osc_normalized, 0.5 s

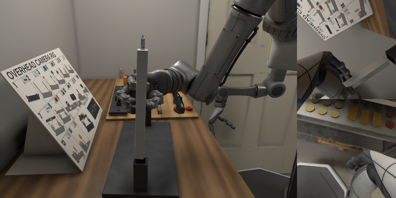R 300 -20 556, -62 1 -78, 73 36 -58, 104, tips 9 -10 133, 25 112 135, 7 113 135, -11 113 131. L 267 849 1005, -51 86 0, -86 -51 -5, 15, tips 16 -33 134, 26 -64 136, 6 -64 135, -11 -46 60. Base. Camera 7 1220 1177, 51 -79 -33, -84 -54 0

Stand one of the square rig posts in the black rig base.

[0.000, 0.000, 0.000, 0.000, 0.000, 0.000, -1.00, 0.000, 0.000, 0.000, 0.000, 0.000, 0.000, 0.000, 0.000, 0.000, 0.000, 0.000, 0.000, 0.009, 0.007, -0.024, -0.034, 0.038, -0.014, 1.00, 0.000, 0.000, 0.000, 0.000, 0.000, 0.000, 0.000, 0.000, 0.000, 0.000, 0.000, 0.000, 0.000, 0.000, 0.000]
